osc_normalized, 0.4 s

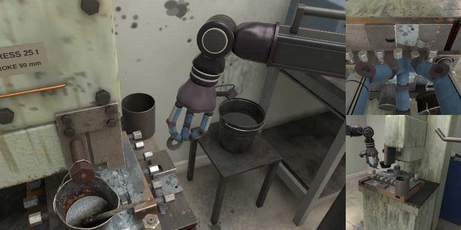R 157 -720 161, 15 -15 -98, 96 27 11, 0, tips 0 -3 143, 3 2 143, -13 6 148. Camera 646 -564 636, -73 -28 -63, -39 92 4

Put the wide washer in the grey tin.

[-0.294, -0.441, -0.019, 0.081, 0.092, 0.000, 0.93, 0.000, -0.005, 0.008, 0.006, 0.008, 0.007, 0.003, 0.008, -0.003]
